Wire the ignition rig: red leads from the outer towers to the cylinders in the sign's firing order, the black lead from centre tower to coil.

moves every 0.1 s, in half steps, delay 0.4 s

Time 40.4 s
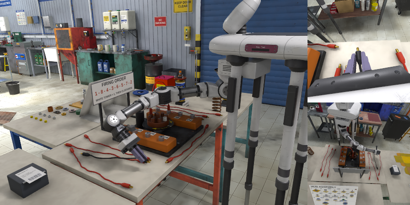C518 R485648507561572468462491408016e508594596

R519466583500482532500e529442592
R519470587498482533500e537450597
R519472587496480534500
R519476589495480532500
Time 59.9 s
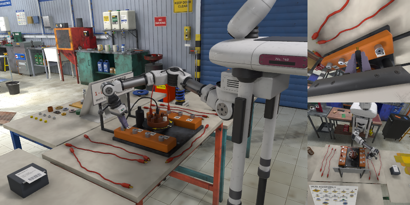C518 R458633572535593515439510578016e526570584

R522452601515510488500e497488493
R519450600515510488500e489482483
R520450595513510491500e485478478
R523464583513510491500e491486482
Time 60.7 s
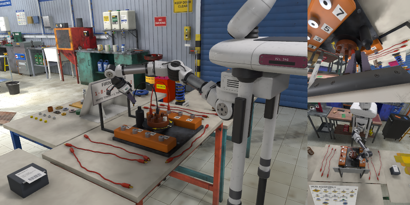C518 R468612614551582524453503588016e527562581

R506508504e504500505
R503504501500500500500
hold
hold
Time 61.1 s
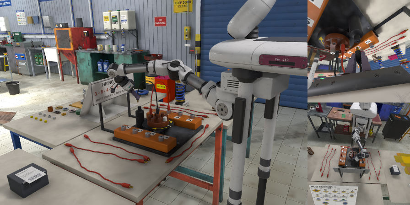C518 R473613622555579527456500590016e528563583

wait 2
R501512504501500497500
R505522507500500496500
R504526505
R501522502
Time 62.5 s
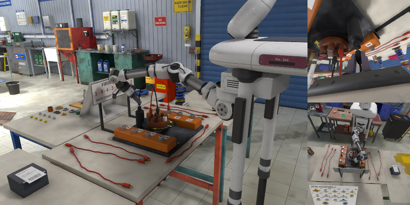C518 R474621623556578527456500590016e528567584

R500520500
R500524500
R500524500499500503500
R500520500
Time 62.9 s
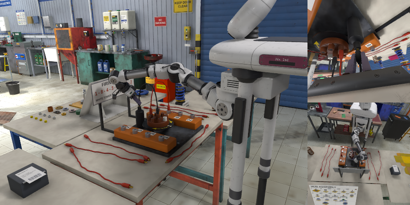C518 R474622623556578527456500590016e528567585

R500520500500500500500
hold
hold
R500508500
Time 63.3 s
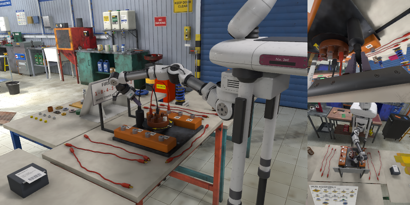C518 R474624623556578528456500590016e528568585

R500500500
R500498500
R500498500498500501500e499492496
hold
hold
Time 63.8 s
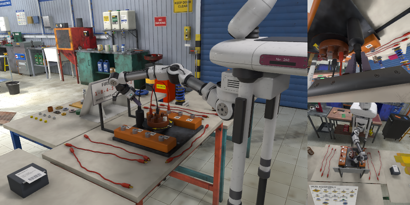C518 R474624623557577528456499590016e528568585

R500500500
R500502500500500500513
hold
hold
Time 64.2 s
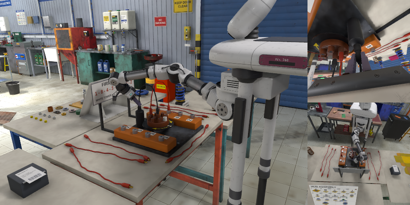C518 R474624623557578527456500590016e528567584

hold
hold
hold
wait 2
R484486491
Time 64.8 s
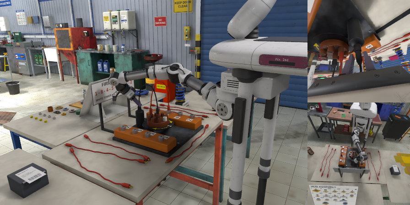C518 R474624623557578527456500590029e528567584

R468472482497498499500
R462470474488490496500
R469478469477482492500e459502460
R477488464473478491500e469492463
R482494458472476494500e482488475
R490504452471476496500e497486493
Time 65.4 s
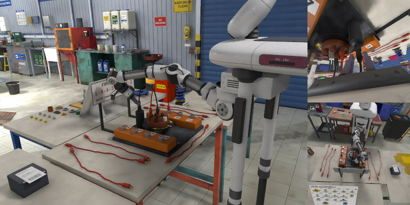C518 R470620621557578527455502589029e522569580

R496512450469478497500e504488500
R501516448469478497500
R503518445471476496500
R504518445471476496500
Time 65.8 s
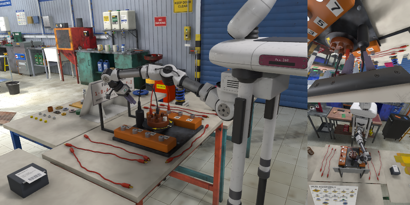C518 R465618612557579520442522579029e518566575

R504520443470478499500
R504520445470478499500
R504518443470476499500
R504516443470476499500
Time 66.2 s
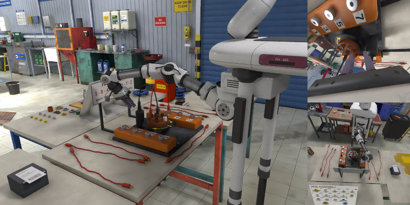C518 R465622601557582512431539561029e521565577

R506516444470476499500
R506516444470476499500e505506507
R504516445470476501500e501504504
R504516445472476500500
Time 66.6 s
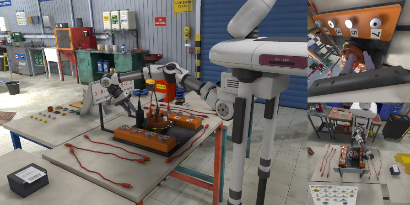C518 R466626589556583503423551538029e523566579

R507516446472476500500
R507518446470476499500
R507518446470476499500
R507520446470476501500
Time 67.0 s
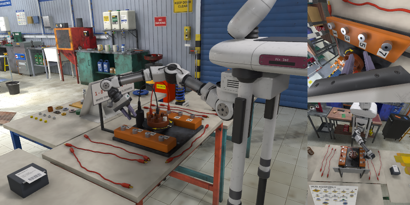C518 R467629577556582495418557511029e524567581

R507520446470476501500
R509520445470476501500e494520502
R509518445470476501500e490508495
R507518446470476501500e488506492
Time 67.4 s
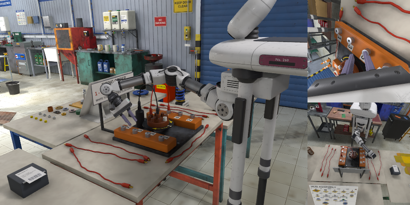C518 R468633567558580489419557487029e523571582

R506518444470476499500e486514491
R506516444470476499500
R506516444470476501500
R507514441470476501500
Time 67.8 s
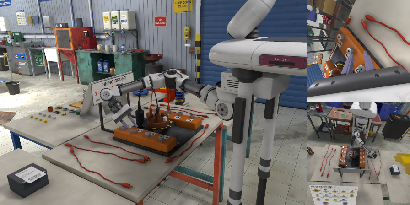C518 R470637554561577481424550458029e522575582

R507514441472476500500
R506516444472476500500
R508520448470476501500
R509524451468478501500e485534489
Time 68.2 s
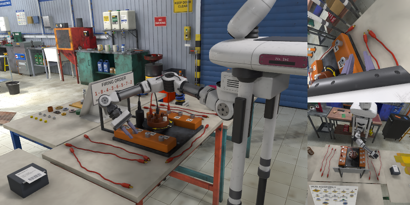C518 R472640543564573477433540438029e519579581

R513528456468478501500
R514532465473482502500
R512534476477486502500
R509528486484490502500
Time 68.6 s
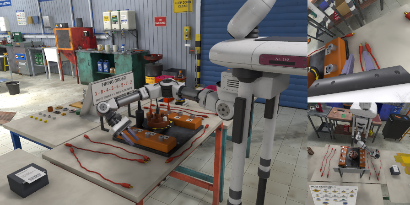C518 R473644531569568473445524420029e516587578

R508522493490494502500
R506514498494498502500
R502506499496498501500
R500502500
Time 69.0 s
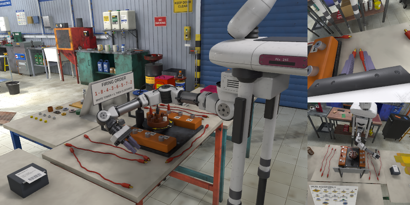C518 R476651523572562470458504409029e515596577

hold
hold
R502500499
hold
